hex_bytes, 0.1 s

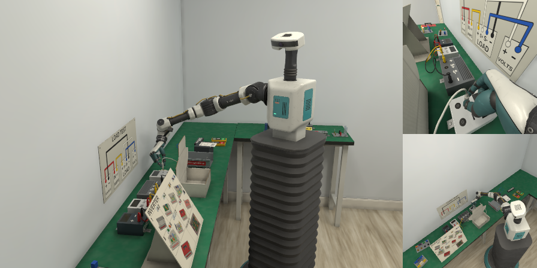R -238 797 1994, 36 83 -42, -76 0 -65, 1, tips 14 35 124, 16 57 126, 6 45 63, -10 43 57, -22 42 52. Base. Camera 920, 0 30 96, 100 1 0

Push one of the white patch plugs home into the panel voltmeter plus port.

800800800800800800FFF800800800800800800800800800800800800800800800800800800
